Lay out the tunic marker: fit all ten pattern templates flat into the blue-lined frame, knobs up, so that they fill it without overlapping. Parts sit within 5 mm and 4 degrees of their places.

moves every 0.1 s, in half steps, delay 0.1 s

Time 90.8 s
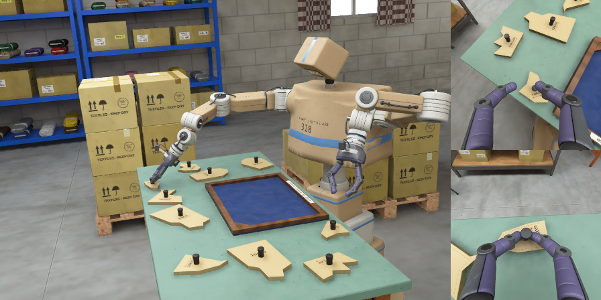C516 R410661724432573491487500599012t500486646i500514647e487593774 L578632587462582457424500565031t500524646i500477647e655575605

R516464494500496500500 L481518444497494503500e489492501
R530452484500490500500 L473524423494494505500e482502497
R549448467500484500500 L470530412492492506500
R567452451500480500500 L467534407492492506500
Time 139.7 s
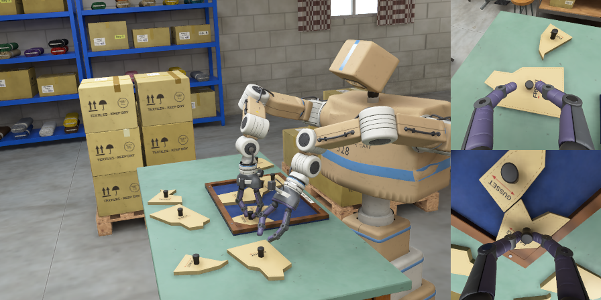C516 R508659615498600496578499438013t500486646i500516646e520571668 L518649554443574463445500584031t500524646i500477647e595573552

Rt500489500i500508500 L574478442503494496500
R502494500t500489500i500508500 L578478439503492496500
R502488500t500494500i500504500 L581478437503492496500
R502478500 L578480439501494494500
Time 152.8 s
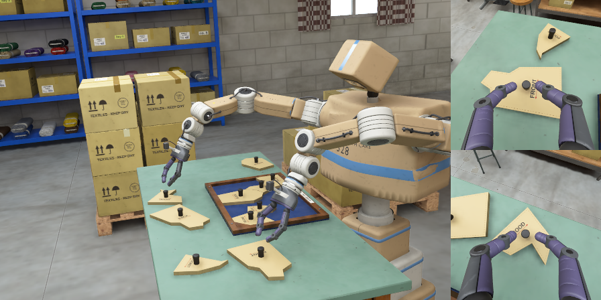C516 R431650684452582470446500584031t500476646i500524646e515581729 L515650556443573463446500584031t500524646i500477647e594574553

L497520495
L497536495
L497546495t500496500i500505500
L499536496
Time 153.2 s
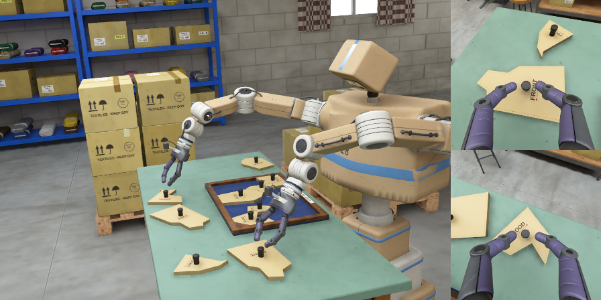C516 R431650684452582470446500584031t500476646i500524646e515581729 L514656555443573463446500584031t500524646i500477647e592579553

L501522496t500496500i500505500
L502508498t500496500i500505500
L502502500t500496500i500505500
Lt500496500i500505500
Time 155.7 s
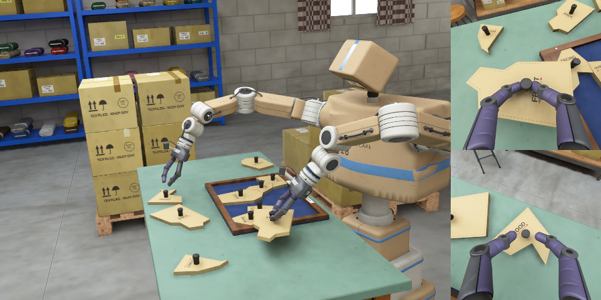C516 R431650684452582470446500584031t500476646i500524646e515581729 L526646582432573506509501600012t500515646i500487646e604569540

L526496550500538500500
L524496550500536500500
L524496550500536500500e503504495
L524498550502536500500e500504498
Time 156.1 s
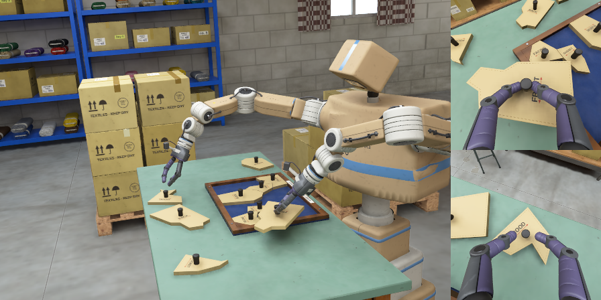C516 R431650684452582470446500584031t500476646i500524646e515581729 L531646594437573524537501593012t500515646i500487646e606571537

L525498548502536500500
L524496550500536500500
L522496550500536500500
L524496552500538500500t500491496i500511496
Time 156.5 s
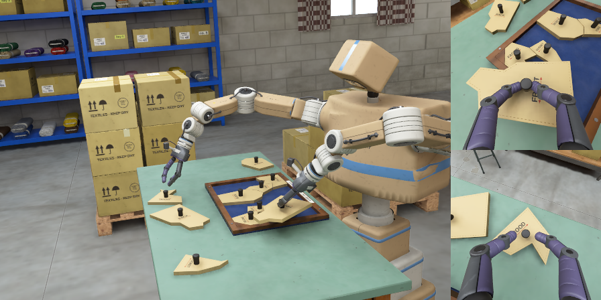C516 R431649684452582470446500584031t500476646i500524646e515582729 L536646607447573542563501578012t500515646i500487646e605572537

L524498550500536500500
L522496550502536500500
L523498548502536498500
L523506548500534500500
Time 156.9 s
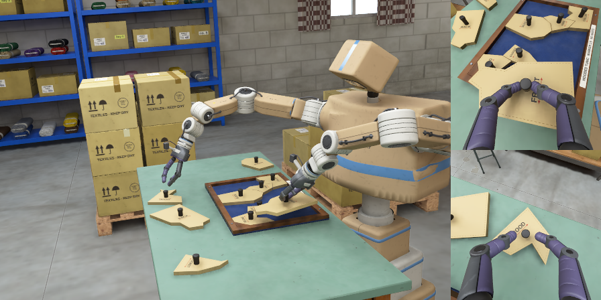C516 R431650684452582470446500584031t500476646i500524646e515582729 L540646617459573554580501560012t500515645i500486646e603573539

L520516543500530500500
L514528530500522500500e479514522
L510534519500514500500e483502523
L507528508e488500518
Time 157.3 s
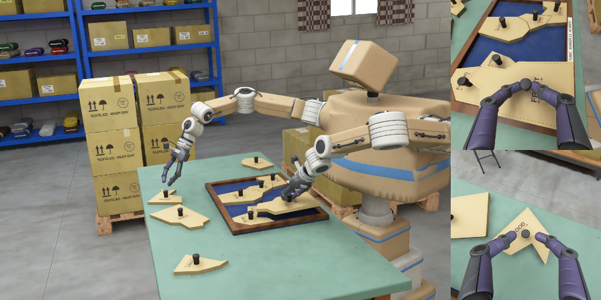C516 R431649684452582470446500584031t500476646i500524646e515581729 L544651625471574561590500543012t500515645i500486646e599575543

L504516501e491504512
L503506496e497500505
hold
hold
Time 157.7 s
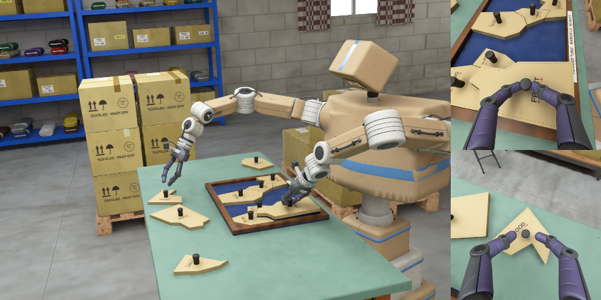C516 R431650684452582470446500584031t500476646i500524646e515582729 L544655626471574561591500542012t500515645i500486646e598575546

hold
hold
hold
hold
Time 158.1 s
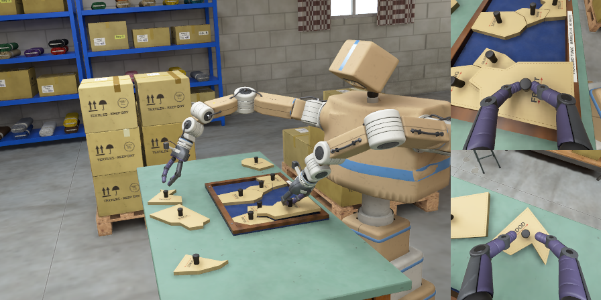C516 R431650684452582470446500584031t500476646i500524646e515582729 L544655626471574561591500542012t500515645i500486646e598575546

hold
hold
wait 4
L504498501501498504500
L504500499
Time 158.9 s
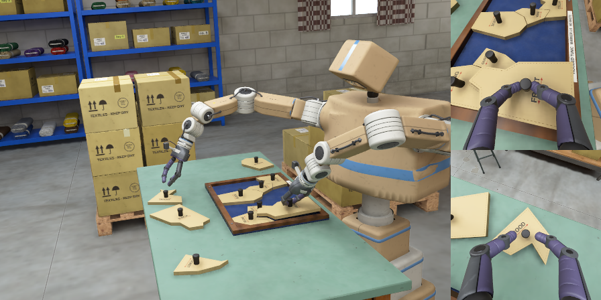C516 R431650684452582470446500584031t500476646i500524646e515582729 L544655626471574561591501542012t500515645i500486646e598575546

L502500498499498504500
L502500498499498504500i500513495
L502502500e497498505
L502504498e497498505
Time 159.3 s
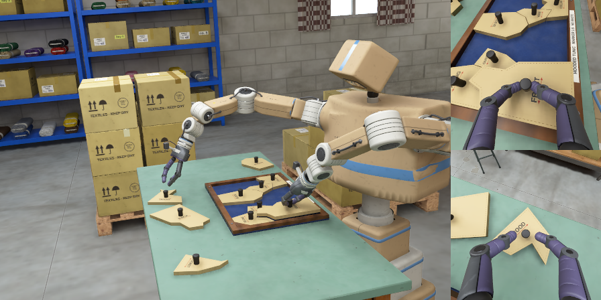C516 R431650684452582470446500584031t500476646i500524646e515581729 L544656626468573561590503544012t500515645i500486646e598575546

L502506500e494504507
L504508499e494504507
L504508499e494502509
L502506498e494504509
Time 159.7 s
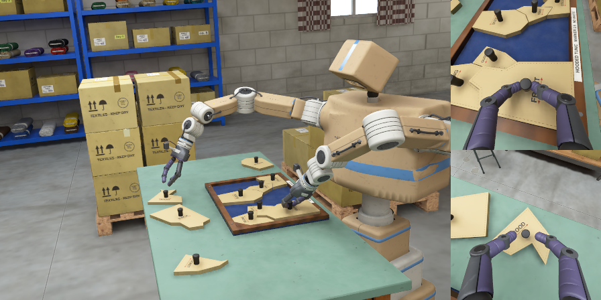C516 R431650684452582470446500584031t500476646i500524646e515581729 L544658626468573561590503544012t500515645i500486646e597575547

L502504498e497500505
L502502498e497502504
Le497502504
L504498501
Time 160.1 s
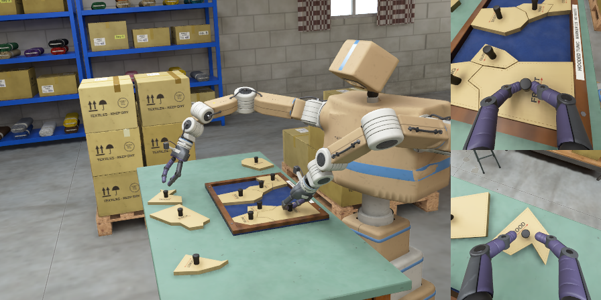C516 R431649684452582470446500584031t500476646i500524646e515581729 L544660626468573561590503544012t500515645i500486646e596575548

hold
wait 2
Lt500495498i500509497
R502498500 Lt500499499i500503499
R500506498 Lt500501500i500499500
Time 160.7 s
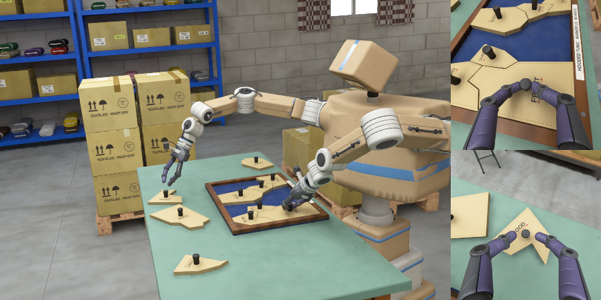C516 R431650684452582470446500584031t500476646i500524646e515581729 L544660626468573561590503544012t500515645i500486646e596575548

R499518496 Lt500503500i500496500
R497534495 Lt500505500i500493500
R497544495t500505500i500495500 L502494498t500509501i500491500
R501538496 L502488500t500506501i500493500
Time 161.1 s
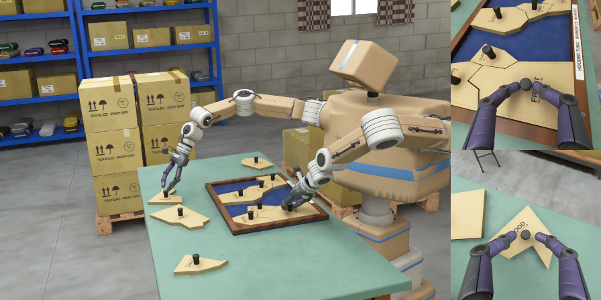C516 R429656683452582470446500584031t500476646i500523646e514584727 L544660626468573561590503544022t500519645i500481647e596575548

R503522496t500505500 L502478500i500497500
R502508498t500505500i500495500 L504464499i500499500
Rt500505500i500496500 L504456499
Rt500505500i500496500 L504462499
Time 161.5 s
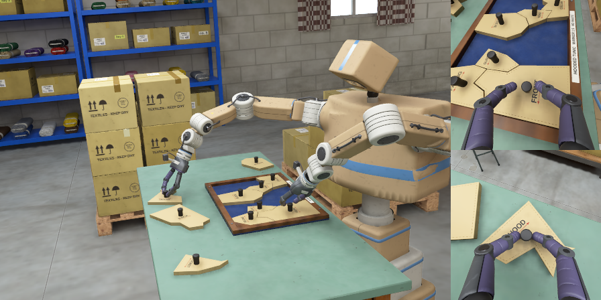C516 R429661683452582470446500584018t500483646i500518646e513587726 L544654626468573561590503544031t500524646i500477647e598572548

Rt500505500i500495500 L502472500
R504496501t500501500i500499500 L502486500
Rt500504498i500494497
Rt500507496i500489495
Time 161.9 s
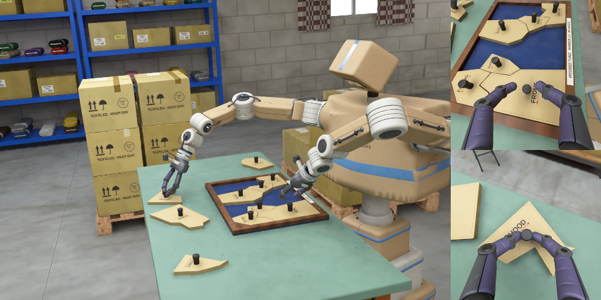C516 R429661683452582470446500584014t500485646i500516647e513587726 L544650626468573561590503544031t500524646i500477647e599568548

Rt500509496i500487495
R504494499 L505496497
R504486501 L510494484500494500500
R506476499 L515494466498488500500
R518460494500506500500 L525490440498478498500
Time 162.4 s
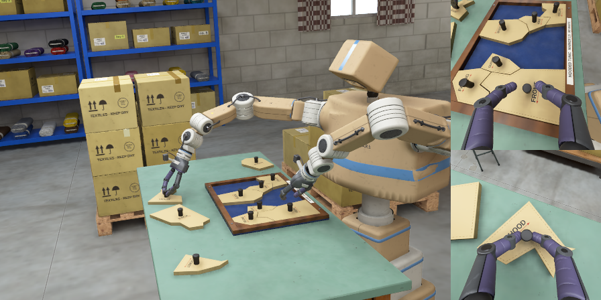C516 R429660683452582470446500584012t500486646i500515646e513587726 L545649624467573560589503545031t500524646i500477647e600568546

R532450484500512500500 L531486421498470498500
R551444470500522500500 L536484405498466498500e562472450
R567450461500530500500 L537486403498466498500
R577460455500534500500e502466488 L538484400496464497500
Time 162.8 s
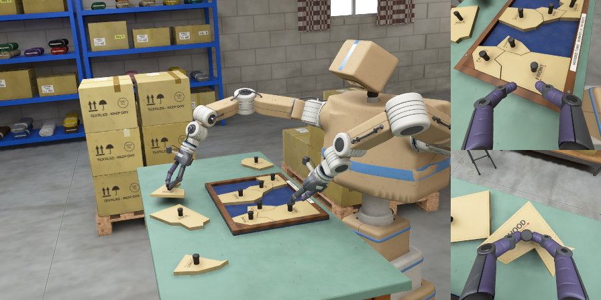C516 R437650679448582476457500590012t500486646i500515646e516581730 L551647606455574550576503565031t500524646i500477647e615562534

R581474454500536498500e494468468 L535484401496462497500e571492454
R584486452500538498500 L535484401499462496500e578504449
R582494452500536500500 L535486401499464496500e580516451
R582496450500536500500 L535484401497464495500e581522456
